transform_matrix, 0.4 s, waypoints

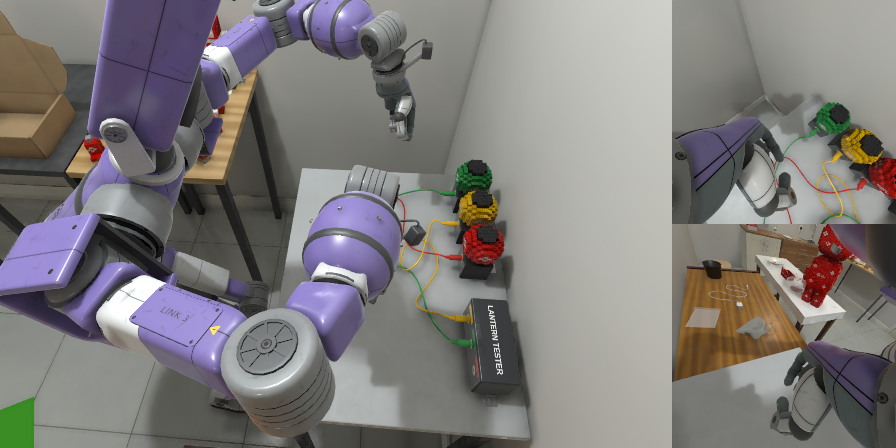R 443 -126 159, 33 -4 -94, -69 -69 -22, 9, tips 18 29 106, 18 64 107, 7 43 74, -10 40 66. L 515 244 196, 11 -70 -71, -28 -71 65, 9, tips 17 -30 106, 17 -65 108, 6 -43 74, -10 -40 66. Base. Camera 430 -422 823, -6 58 -81, 100 8 -2
right matrix: 0.639 -0.694 0.331 0.443 -0.726 -0.686 -0.036 -0.126 0.252 -0.217 -0.943 0.159; gripper: 0.009; thumb: 0.018 0.029 0.106; index: 0.018 0.064 0.107; middle: 0.007 0.043 0.074; ring: -0.010 0.040 0.066
left matrix: 0.953 -0.283 0.108 0.515 -0.131 -0.706 -0.696 0.244 0.273 0.649 -0.710 0.196; gripper: 0.009; thumb: 0.017 -0.030 0.106; index: 0.017 -0.065 0.108; middle: 0.006 -0.043 0.074; ring: -0.010 -0.040 0.066
base: 0.000 0.000 0.000

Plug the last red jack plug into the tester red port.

right matrix: 0.200 -0.967 0.156 0.413 -0.933 -0.237 -0.271 -0.066 0.299 -0.092 -0.950 0.139; gripper: 0.010
left matrix: 0.949 -0.302 0.086 0.510 -0.147 -0.669 -0.728 0.251 0.277 0.679 -0.680 0.202; gripper: 0.008
base: -0.001 0.000 0.000
